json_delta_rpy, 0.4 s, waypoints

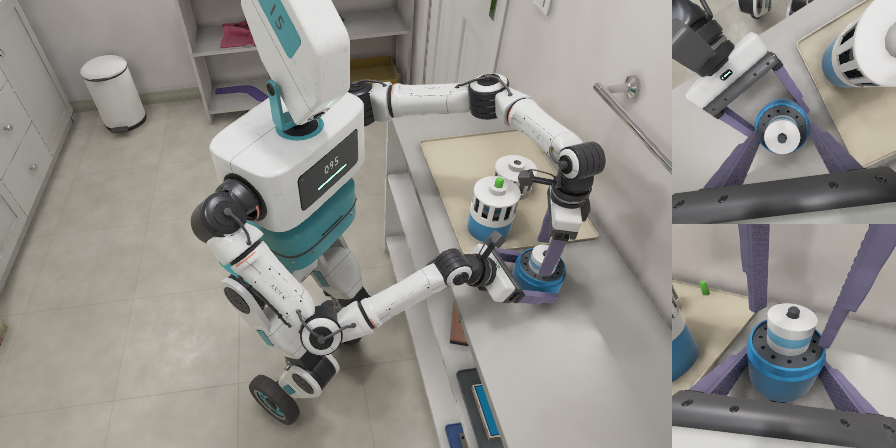R 587 181 24, 52 70 -49, 80 -60 0, 107. L 584 184 108, -1 0 -100, -40 92 0, 84. Base. Camera 685 -629 964, -45 53 -72, 79 60 -5

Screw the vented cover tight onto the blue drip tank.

{"right": {"position": {"x": 0.3, "y": 0.2, "z": -0.9}, "rotation": {"roll": -0.3, "pitch": 0.0, "yaw": 0.0}, "grip": 0.77}, "left": {"position": {"x": -39.0, "y": 47.9, "z": 50.6}, "rotation": {"roll": 0.2, "pitch": 0.2, "yaw": 17.0}, "grip": 0.53}}
